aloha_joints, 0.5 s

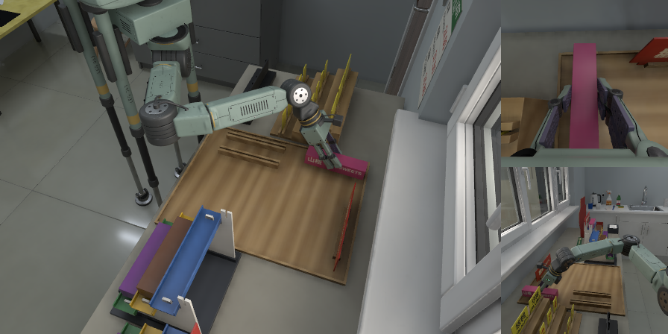R joints 44 98 -85 112 -106 66 48, 802 156 58, 53 25 -81, 42 -91 -1, 41. Torso joints 618. Base. Camera 1171 -540 897, -47 44 -76, 69 73 0
[0.776, 1.716, -1.481, 1.951, -1.848, 1.155, 0.844, 0.34, 0.618, 0.000, 0.000, 0.000]

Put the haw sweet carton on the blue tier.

[0.905, 1.787, -1.377, 1.987, -1.760, 1.240, 0.891, 0.32, 0.618, 0.000, 0.000, 0.000]
